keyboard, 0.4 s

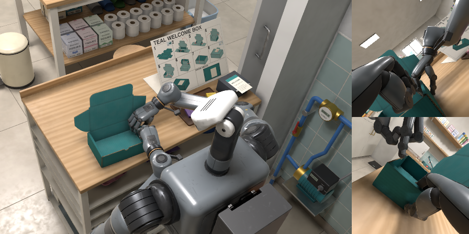R -26 1328 1145, -28 95 -16, -77 -32 -55, 6, tips 17 39 122, 25 61 125, 6 61 124, -14 61 121. L 6 1249 1057, -30 72 62, 23 69 -69, 0, tips 25 -43 81, 23 -47 124, 6 -44 75, -13 -40 67. Base. Camera 1357, 8 73 68, 99 -10 0

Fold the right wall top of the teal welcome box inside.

R> x6 L> d2 f7 w2
